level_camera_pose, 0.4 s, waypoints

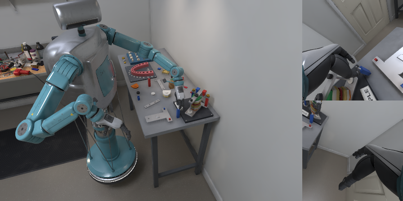R -187 697 578, 0 100 0, 99 0 -16, 96, tips 15 -12 123, 21 106 124, 4 106 125. L 153 848 940, 0 100 0, -24 0 97, 15, tips 15 -25 124, 15 -68 126, 6 -43 75. Base. Camera 963, -2 65 76, 100 4 0
R453674394500600500599500484096t500500500i500500500m500500500 L538712485500600500476500597015t500500500i500500500m500500500 B500500500

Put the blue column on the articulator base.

R453674395 L538725485500600500476500597015t500499500
